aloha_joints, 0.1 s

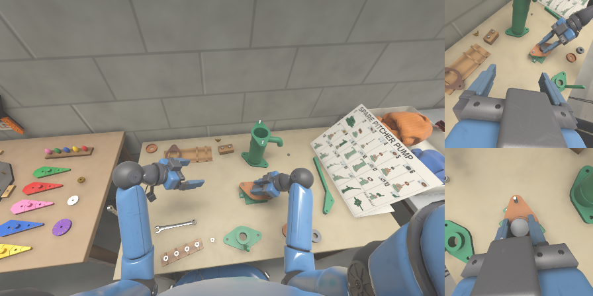R joints 18 -5 115 37 -99 -68, 450 -195 64, 31 53 -79, 86 -50 0, 39. L joints -1 2 134 43 -102 -39, 457 58 227, 36 -68 -64, -88 -47 0, 94. Torso joints 586. Base. Camera 106 -9 786, 63 -7 -78, -11 -99 0
[-0.019, 0.035, 2.333, 0.757, -1.773, -0.673, 1.00, 0.314, -0.084, 2.010, 0.653, -1.724, -1.187, 0.41, 0.586, 0.000, 0.000, 0.000]

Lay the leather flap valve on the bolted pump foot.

[-0.019, 0.035, 2.333, 0.757, -1.773, -0.673, 1.00, 0.314, -0.085, 2.009, 0.652, -1.722, -1.188, 0.57, 0.586, 0.000, 0.000, 0.000]
